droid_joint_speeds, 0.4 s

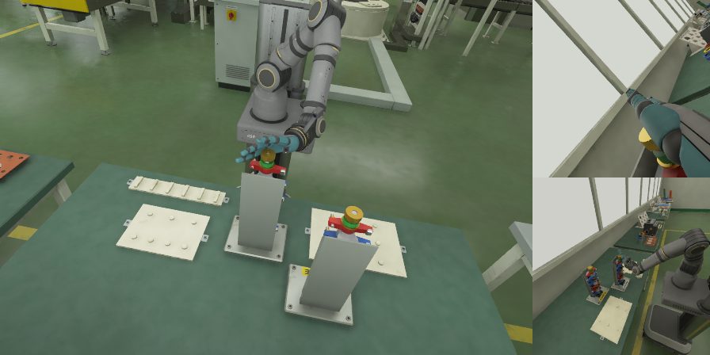R joints -71 31 -48 124 64 -53 72, 563 88 325, 97 23 0, 23 -97 0, 26, tips 46 87 63, 22 121 81, 4 131 83. Torso joints 537. Base. Camera 1061 102 721, -75 -6 -66, -17 98 10

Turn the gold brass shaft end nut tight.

[-0.37, -0.26, 0.12, 0.25, 0.33, -0.36, -0.22, 0.68, 0.000, 0.000, 0.000, 0.000, 0.000, 0.000, -0.003, -0.001, 0.000, 0.000, 0.001, 0.000, 0.002]
